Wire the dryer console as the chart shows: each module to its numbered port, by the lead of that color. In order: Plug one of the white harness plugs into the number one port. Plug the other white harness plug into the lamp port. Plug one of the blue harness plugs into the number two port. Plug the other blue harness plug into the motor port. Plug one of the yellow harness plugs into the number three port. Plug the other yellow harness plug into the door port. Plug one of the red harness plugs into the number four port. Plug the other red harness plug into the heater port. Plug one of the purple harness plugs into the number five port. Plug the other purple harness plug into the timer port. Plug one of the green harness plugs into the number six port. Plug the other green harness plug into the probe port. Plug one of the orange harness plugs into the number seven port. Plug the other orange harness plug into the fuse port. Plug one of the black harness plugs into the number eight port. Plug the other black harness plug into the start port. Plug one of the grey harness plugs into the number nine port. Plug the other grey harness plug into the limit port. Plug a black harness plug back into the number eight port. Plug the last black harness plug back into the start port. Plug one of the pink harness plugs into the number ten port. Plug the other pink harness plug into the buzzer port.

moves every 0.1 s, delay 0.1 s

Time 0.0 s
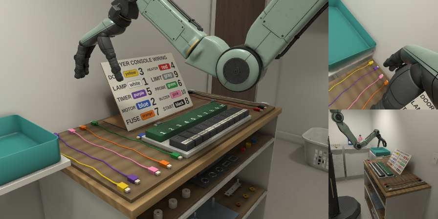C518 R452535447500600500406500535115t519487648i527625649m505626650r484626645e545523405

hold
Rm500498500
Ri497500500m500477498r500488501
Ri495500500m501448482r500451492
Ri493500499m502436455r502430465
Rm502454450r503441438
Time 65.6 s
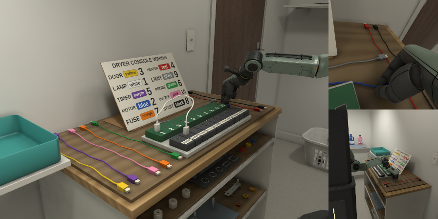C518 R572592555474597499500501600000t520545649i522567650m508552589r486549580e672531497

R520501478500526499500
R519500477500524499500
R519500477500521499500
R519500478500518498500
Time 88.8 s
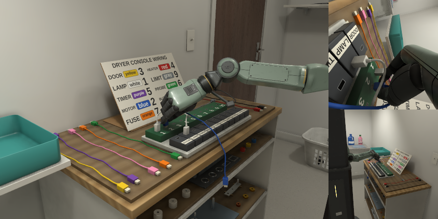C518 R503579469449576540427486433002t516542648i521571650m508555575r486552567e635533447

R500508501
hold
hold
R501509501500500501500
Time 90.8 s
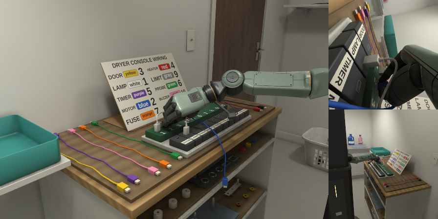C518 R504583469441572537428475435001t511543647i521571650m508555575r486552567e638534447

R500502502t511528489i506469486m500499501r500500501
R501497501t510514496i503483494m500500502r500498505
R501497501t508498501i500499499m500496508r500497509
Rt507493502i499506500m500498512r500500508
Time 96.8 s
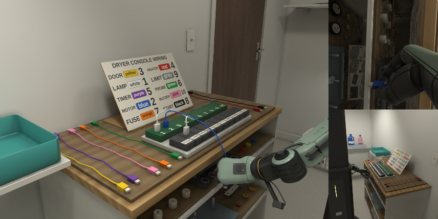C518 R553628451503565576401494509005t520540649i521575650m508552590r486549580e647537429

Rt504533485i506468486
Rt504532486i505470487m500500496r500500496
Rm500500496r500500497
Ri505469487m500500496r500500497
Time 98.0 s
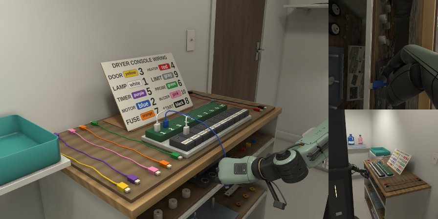C518 R554627450502566576401492509001t517543648i525572650m508553577r486551569e649537430

R517485487500494503500
R517478488500494502500
R513472491499494501500
R507468496497495498500t509531487i502469486
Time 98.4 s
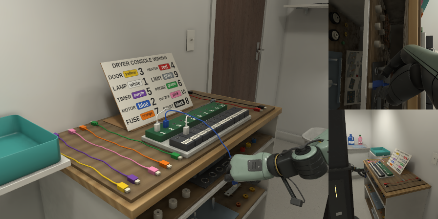C518 R560621444493566575401488501001t518543648i525572650m508554576r486552568e663539434

R503464500496495496500
R501460503497494496500
R500457504497493496500i505471487
R499453504497491496500
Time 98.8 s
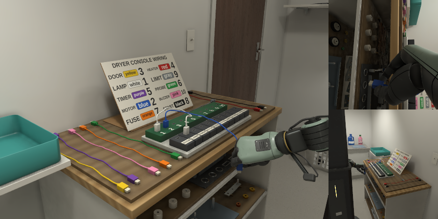C518 R562605444490570571401493493002t523542648i521572650m508554576r486552568e675539439

R500450504497488496500
R499448507499486498500
R496448509501485499500
R492452513503485500500
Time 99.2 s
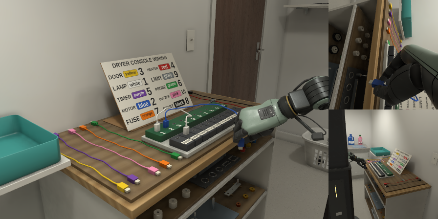C518 R562583445481574565403497475002t524542648i521572650m508554576r486552568e684538441

R488455518504486501500
R484459522506486502500t502532486
R480461526509486504500
R478464529510486505500
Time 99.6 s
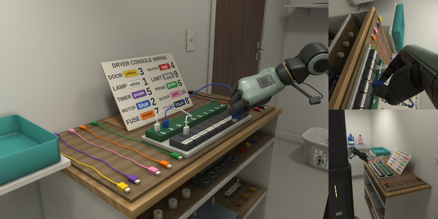C518 R556563453466570563411498454002t524542648i521572650m508554576r486552568e685538438

R479472528509486505500
R481483525507486506500
R484498519503487507500
R487510514498489507500
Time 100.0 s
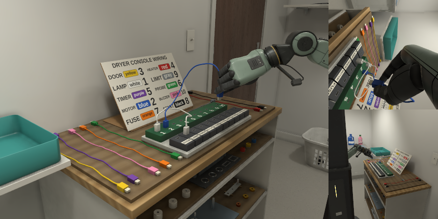C518 R546550464447559561424498435002t523542648i521572650m508554576r486552568e678539435

R489518511495492508500t501532486i506470487
R491523508493494508500
R492526507492496507500
R491528507492497507500
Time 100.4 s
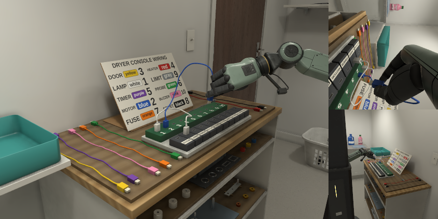C518 R540557469433555549434485426002t523542648i521572650m508554576r486552568e676539435

R492528506493499505500
R493527505494500501500
R495523503496500499500
R497518502498500498500
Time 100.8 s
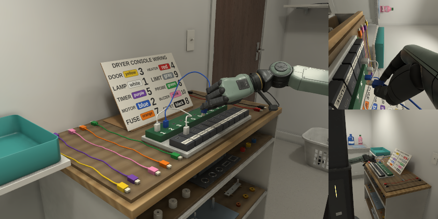C518 R536569472428556542437473427002t522542648i521572650m508554576r486552568e673540436

R498512501499500497500
R499506500
R500503499t501531486i506470486
hold
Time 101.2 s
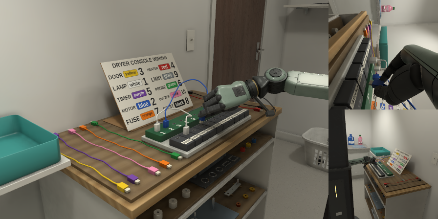C518 R535575472430559541436473428002t522542648i521572650m508554576r486552568e671540437

hold
R500500500
hold
hold
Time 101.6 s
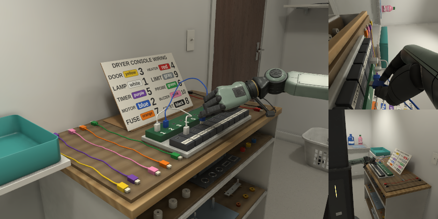C518 R535575472430559541436473428002t521542648i521572649m508554576r486552568e671540437

R500500500500499499500
R499499500504496495500
R497499500507493492500
R496500499508492489500
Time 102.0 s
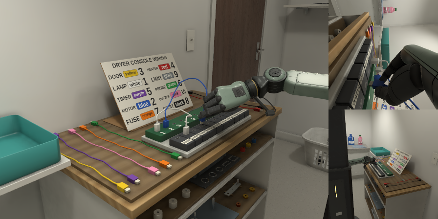C518 R535575472431560540437477426002t520542648i521572649m508554576r486552568e670540437

R496500500508493489500
R498499500505496493500
hold
hold
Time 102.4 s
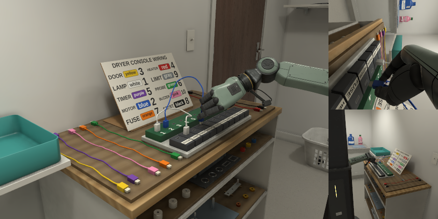C518 R534576472435565540443494418002t520542648i521572649m508554576r486552568e664539440

R500500500500500500500
hold
R500502500499502501500
R501504499499503502500
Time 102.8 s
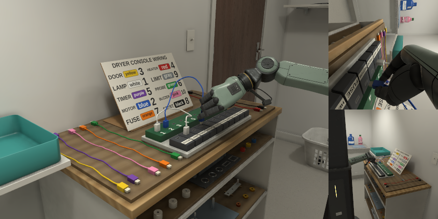C518 R534576472435565540443494418002t520542648i521572649m508554576r486552568e664539440

R502504499
R501503499
R500503500500501500500
R499504500
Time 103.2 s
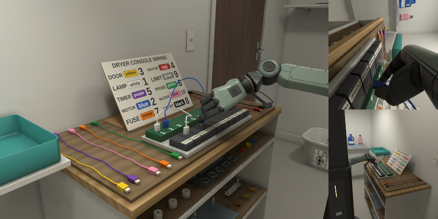C518 R535577472435564542441492420002t520542648i521572649m508554576r486552568e665539439

R500505500498502501500
R500504501497502503500
R501504500498501502500
R501503500
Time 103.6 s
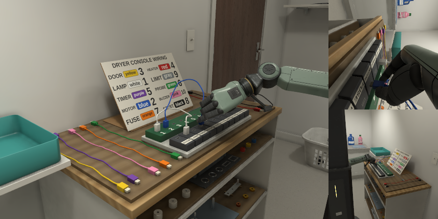C518 R534579472435564542439489422002t519542648i521572649m508554576r486552568e666539439

hold
hold
hold
hold
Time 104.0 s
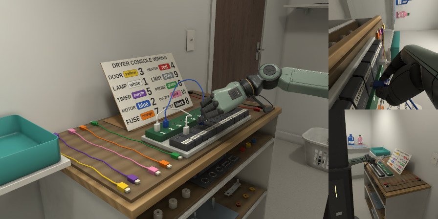C518 R534579472435564541439488422002t519542648i521572649m508554576r486552568e666539439

hold
R500503500499501499500
R499504500497501498500
R500505501496501499500
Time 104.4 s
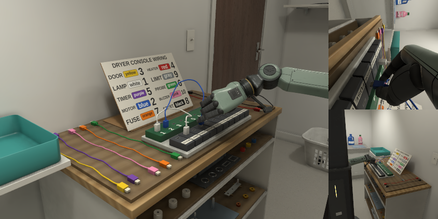C518 R534579472435564541438488422002t518542648i521572649m508554576r486552568e666539439

R500507501497501500500
R500508501497502501500
R501509501497502501500t508530487
hold
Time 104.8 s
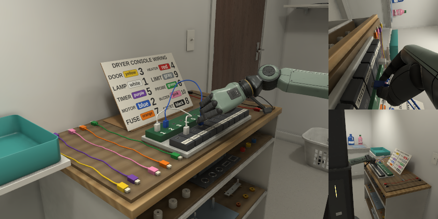C518 R534580472436566539437483424001t517543648i521573649m508554576r486552568e666539439

hold
hold
R502509499500499503500
R503510499501499507500
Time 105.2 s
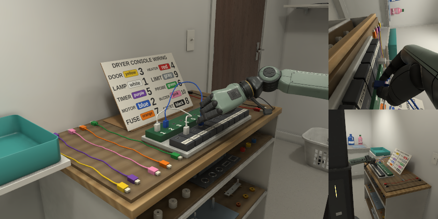C518 R534580472435565539436481425001t517543648i521573649m508554576r486552568e666539439

R504511500501499506500t510530487
R503512500499500504500
R501513500498500502500
R500514501498500501500t507530487
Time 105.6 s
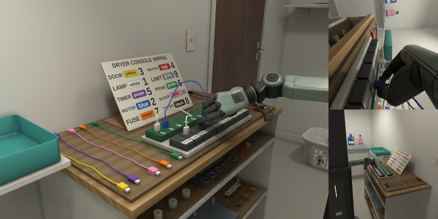C518 R535581472429558539439475425001t516544647i521574650m508554576r486552568e669540438

R500515501498499500500
R500515500498499500500
R500512500
hold
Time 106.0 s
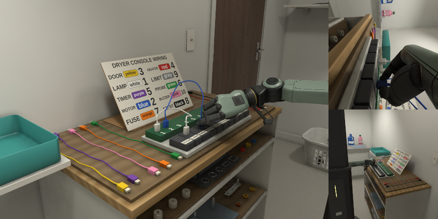C518 R535583472427557537440471425000t511546646i521575650m508554576r486552568e668540438

hold
R501503501t511524491i506470488
R501498501t505511497i502486496
R500497501t499500500i501500500
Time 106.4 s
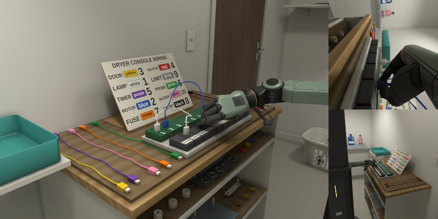C518 R535583472427557536440471425000t511546646i521575650m508554576r486552568e668540438

Ri500501500
Rt499500499
Ri499500499
R502497499t500499499i500501499
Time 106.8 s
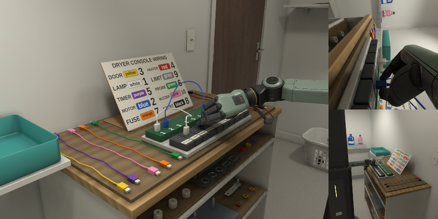C518 R535582472427558536440472425002t511544646i521577650m508554576r486552568e669540438

R504495498500500501500
R508490497500500502500t500499500i500501500
R511483495500499502500t509492503m500499514r500497512
R515474493t509495503i500499500m500499513
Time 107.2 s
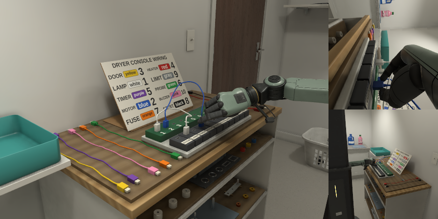C518 R537580471426557536440471425004t511543645i521579650m508554576r486552568e671540437

R516467492499498501500t507501501i500495499m500499508r500498507
R514462490497497499500t502497501i500501501m499500503r500500503
R508460489496496497500t501498500i500501500
R493465487495494494500t500496501i500501501
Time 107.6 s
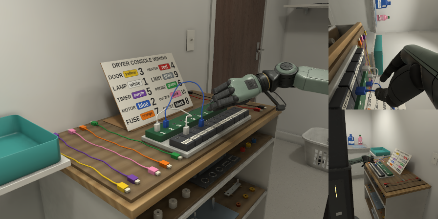C518 R543566467425557533443469424006t519540648i521577649m508552588r486548578e677539433

R478472486495492491500
R464481485495492488500
R456489485495493486500i500499500
R455492484496495486500
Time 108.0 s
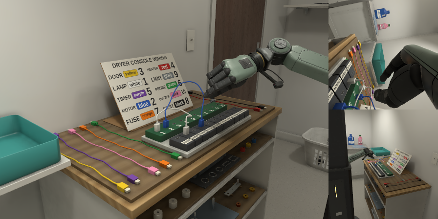C518 R536554461431569521447471421010t520536649i521578650m508552589r486549580e665539440

R457492484496497485500
R458493485496497484500
R458493486497499483500
R459494486497501482500
